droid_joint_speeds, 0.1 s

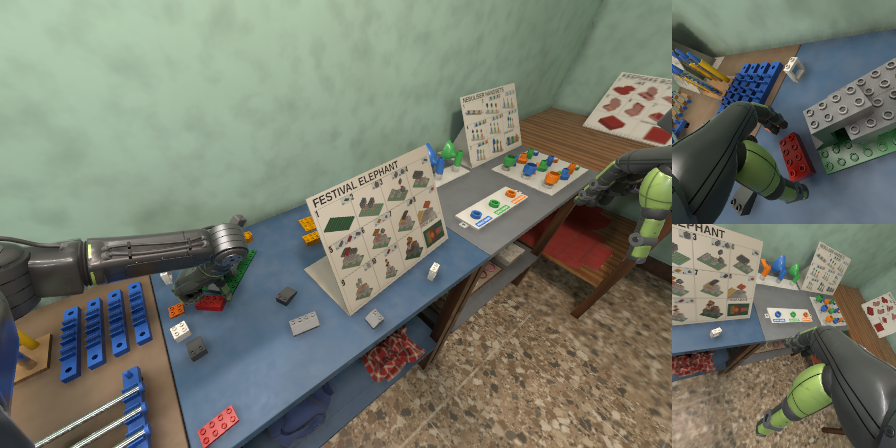R joints 91 67 -56 114 -101 96 -138, 451 -308 356, -1 0 -100, 100 1 -1, 96, tips 15 -12 123, 21 106 124, 4 106 125, -13 107 122, -28 104 102. L joints 77 55 -99 100 57 -102 145, 439 382 39, 0 0 -100, 11 -99 0, 79, tips 15 0 125, 24 -94 125, 7 -94 125, -10 -40 66, -21 -39 60. Torso joints 399. Base. Camera 106 14 597, 75 13 -65, 17 -99 0

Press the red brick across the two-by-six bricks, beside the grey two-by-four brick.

[0.00, 0.00, 0.00, 0.00, 0.00, 0.00, 0.00, 0.00, 0.000, 0.000, 0.000, 0.000, 0.000, 0.000, 0.000, 0.000, 0.000, 0.000, 0.000, 0.000, 0.000, 0.000, 0.000, -0.07, -0.03, -0.01, -0.06, -0.04, 0.07, 0.02, 0.18, 0.000, 0.000, 0.000, 0.000, 0.000, 0.000, 0.000, 0.000, 0.000, 0.000, 0.000, 0.000, 0.000, 0.000, 0.000, 0.000, 0.000, 0.000, 0.00]
